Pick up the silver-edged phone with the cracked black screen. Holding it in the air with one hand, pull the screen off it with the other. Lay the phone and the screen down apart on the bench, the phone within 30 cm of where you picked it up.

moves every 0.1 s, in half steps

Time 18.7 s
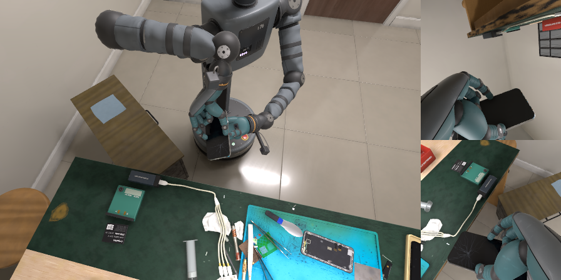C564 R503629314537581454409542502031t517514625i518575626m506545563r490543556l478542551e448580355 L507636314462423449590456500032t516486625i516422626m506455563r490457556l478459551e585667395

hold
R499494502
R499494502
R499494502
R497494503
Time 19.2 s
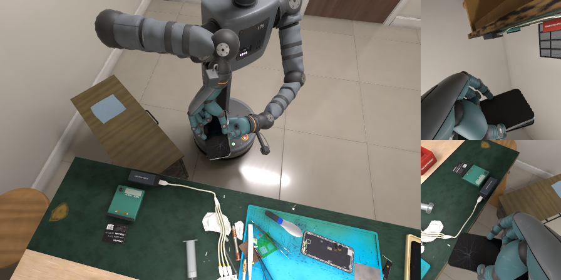C564 R503628313536581454409542502031t514514625i519575626m506545563r490543556l478542551e448580356 L507637314462423449589455500032t516486625i516422626m506455563r490457556l478459551e586667395

R497492503
R497490503
R497490503
R496488501
R494484502
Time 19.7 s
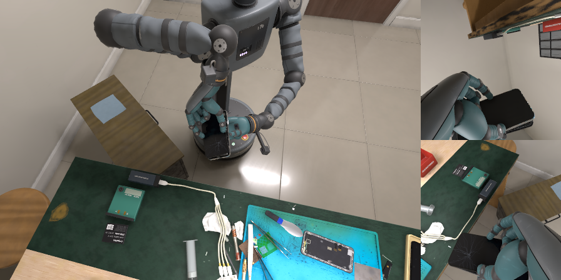C564 R501625313536581454409542502031t514514625i519575626m506545563r490543556l478542551e447580357 L507637314462423449589455500032t516486625i516422626m506455563r490457556l478459551e586667395

R494484502
R494486502e498496509
R496490501
R501496502
hold
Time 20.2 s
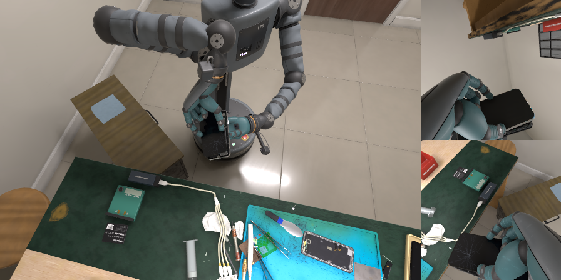C564 R500622313536581454409542502031t514514625i519575626m506545563r490543556l478542551e446580358 L507637314462423449589455500032t516486625i516422626m506455563r490457556l478459551e586667395

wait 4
R501500504
hold
hold
R493490496500498500500e496498507
R484480486498498501500e494494516
R472480468497500503500e494500508
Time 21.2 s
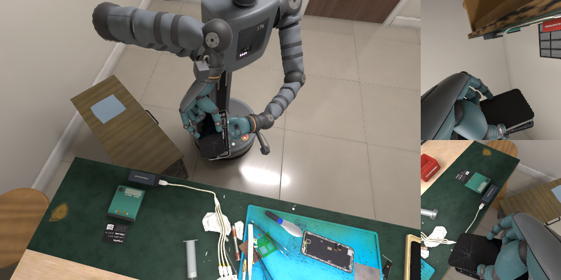C564 R498620310537580453409542500031t514514625i519575626m506545563r490543556l478542551e446579360 L507637314462423449589455500032t516486625i516422626m506455563r490457556l478459551e586667395

R463484450498500507500e499500502
R453490430498500509500e504496501
R448492419496502509500
R447502415495502512500
R447516415496502514500
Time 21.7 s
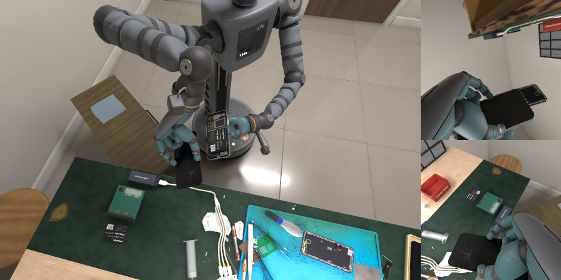C564 R484620289529583452406533500031t514514625i519575626m506545563r490543556l478542551e446579359 L507637314462423449589455500032t516486625i516422626m506455563r490457556l478459551e586667395

R450532418497502518500
R453546422495502520500
R457556429493504521500
R461564434493504519500
R462574440493502519500
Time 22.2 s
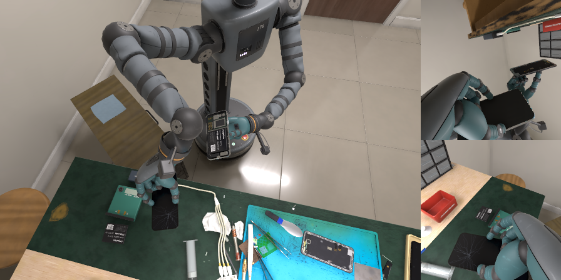C564 R470635268513585448401516502031t514514625i519575626m506545563r490543556l478542551e452583349 L507637314462423449589455500032t516486625i516422626m506455563r490457556l478459551e586667395

R465580443495502520500
R471584448495502518500
R475586455494502516500
R481584468497502511500
R488578480498502507500
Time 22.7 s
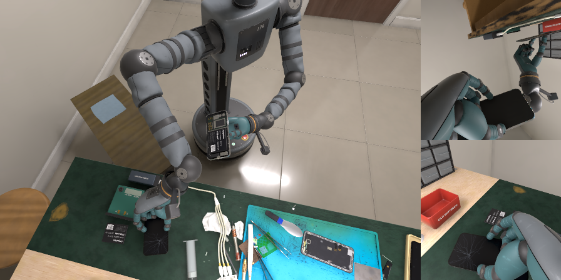C564 R462658255499584446400501504031t514514625i519575626m506545563r490543556l478542551e461590337 L507637314462423449589455500032t516486625i516422626m506455563r490457556l478459551e586667395

R496564493
R500548500498500501500
R501528504
R501514504
hold
